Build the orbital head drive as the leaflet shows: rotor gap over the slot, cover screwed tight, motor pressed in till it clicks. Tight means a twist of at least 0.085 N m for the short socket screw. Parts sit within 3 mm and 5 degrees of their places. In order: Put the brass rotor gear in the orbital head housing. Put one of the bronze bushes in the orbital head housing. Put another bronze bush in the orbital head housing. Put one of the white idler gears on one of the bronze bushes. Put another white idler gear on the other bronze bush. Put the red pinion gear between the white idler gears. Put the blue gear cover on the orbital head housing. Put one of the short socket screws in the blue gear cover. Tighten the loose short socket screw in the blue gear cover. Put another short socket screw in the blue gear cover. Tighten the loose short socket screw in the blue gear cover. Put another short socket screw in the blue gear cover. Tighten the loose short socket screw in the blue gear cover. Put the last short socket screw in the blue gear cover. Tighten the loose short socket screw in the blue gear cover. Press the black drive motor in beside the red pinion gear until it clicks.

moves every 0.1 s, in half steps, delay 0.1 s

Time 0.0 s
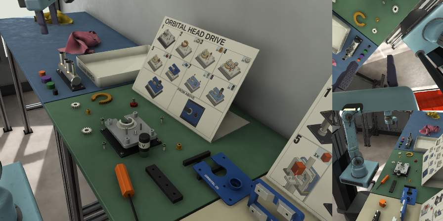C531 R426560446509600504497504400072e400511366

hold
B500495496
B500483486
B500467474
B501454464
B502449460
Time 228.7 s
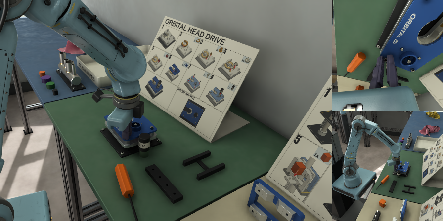C531 R482618414501600499529501596008e439517368

R494500491500588502500
R492500491498596502500
R492500491498600502500
R491500493501598504500
R489500494501596504500
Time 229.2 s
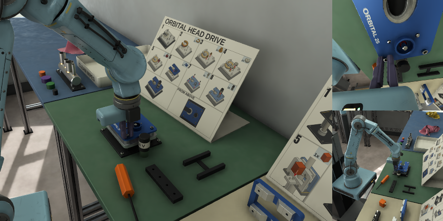C531 R483618414502600500589498546008e436517369

R489500496500586502500
R489500498500572502500e485502510
R493500497501546504500
R497500496
R500500498
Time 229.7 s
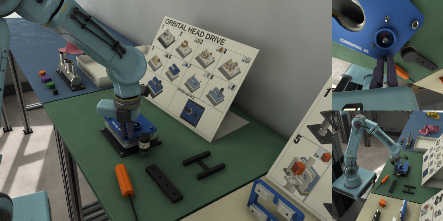C531 R483618413502600500598498479008e434517371

hold
hold
R500500498498502500510
R500500498498502500508
R498500500500500500500
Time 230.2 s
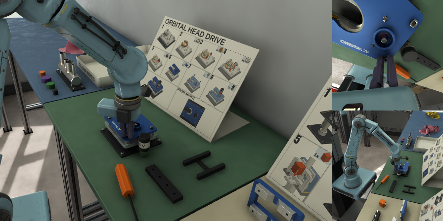C531 R483618413501600499597499477011e434518372

R498500500
R500500500500490500500
R502500502500470500500
R505500503500448500500
R505500503498430500500
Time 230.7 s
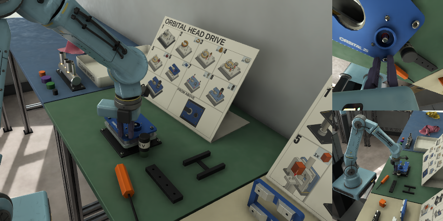C531 R483618413501600499599499487017e434518371

R501500504498420500500
R499500506500416500500
R499500504500420500500
R499500504498432500500
R496500503498450500500
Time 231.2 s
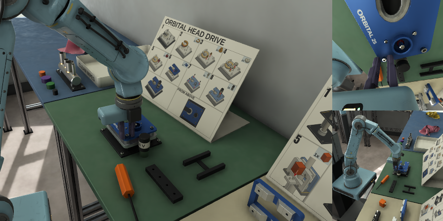C531 R484618414501600500583499555017e437517370

R496500499500476500500
R495500497500492500484
R498500498500500500500
hold
hold
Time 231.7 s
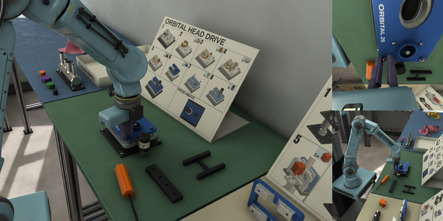C531 R483618414501600499568500573009e437517369

hold
hold
R498500498500510500500
R495500495500534500500
R491500493500560502500
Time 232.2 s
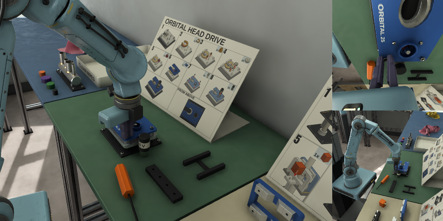C531 R483618414501600499571500571008e437517369

R491500493500582502500
R489500494500592502500
R489500496500598502500
R488500498500598502500
R488498500502598502500
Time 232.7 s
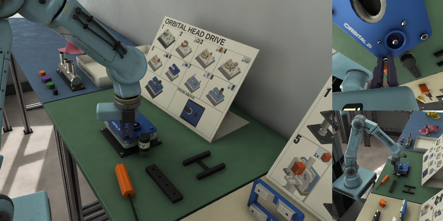C531 R483618414502600499600498505008e435517370

R488498502502592502500
R488498504502582502500
R490498504502558502500
R496498501502530502500
R498498498
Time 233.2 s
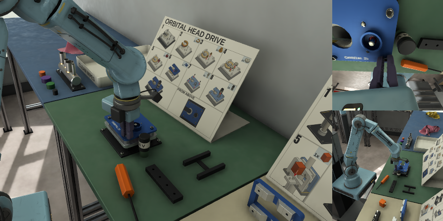C531 R483618413502600499575498434008e432518372

hold
R498498498500500502500
hold
hold
R498498498500500500510
R498498498500500500508
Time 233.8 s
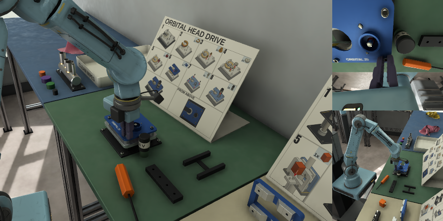C531 R483618413501600500573499432008e432518372

hold
hold
R500498502500490502500
R504494501500464502500
R506490501498436500500
